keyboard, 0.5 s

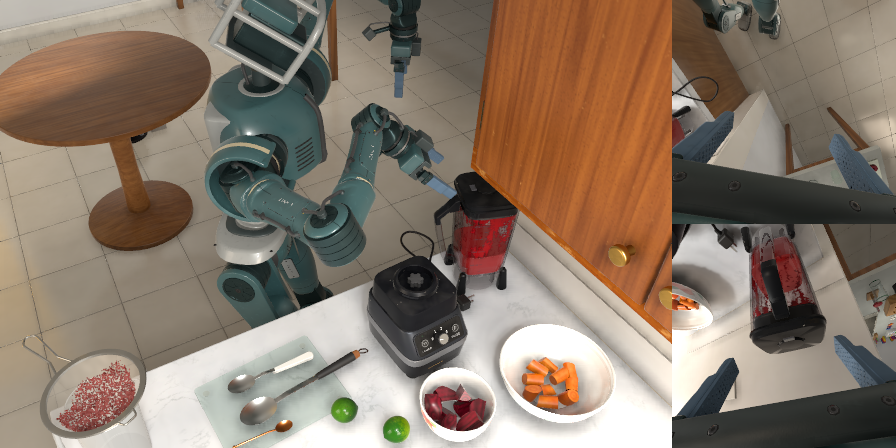R 203 843 1090, 74 67 7, -9 0 100, 110. L 144 841 1481, 0 100 0, 17 0 99, 110. Base. Camera 1165, -2 67 74, 100 3 0

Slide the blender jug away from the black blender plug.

B 6 -28 3.9
